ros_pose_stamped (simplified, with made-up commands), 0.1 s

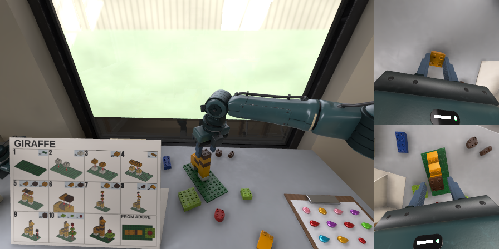R 541 -45 887, 20 10 -97, 50 -87 1, 52. L 493 635 768, 20 -4 -98, -22 -98 0, 30. Base. Camera 120 4 1254, 85 4 -52, 4 -100 0
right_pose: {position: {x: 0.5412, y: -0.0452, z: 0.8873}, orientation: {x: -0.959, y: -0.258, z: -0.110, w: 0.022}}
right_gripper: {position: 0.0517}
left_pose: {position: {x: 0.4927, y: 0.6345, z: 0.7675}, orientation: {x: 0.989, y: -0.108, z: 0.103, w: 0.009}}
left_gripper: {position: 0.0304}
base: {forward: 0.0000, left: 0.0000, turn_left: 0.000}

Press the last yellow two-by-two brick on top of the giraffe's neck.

right_pose: {position: {x: 0.5236, y: -0.0548, z: 0.9153}, orientation: {x: -0.969, y: -0.220, z: -0.107, w: 0.019}}
left_pose: {position: {x: 0.4877, y: 0.6353, z: 0.8155}, orientation: {x: 0.989, y: -0.108, z: 0.104, w: 0.009}}
left_gripper: {position: 0.0009}
base: {forward: 0.0000, left: 0.0002, turn_left: 0.000}
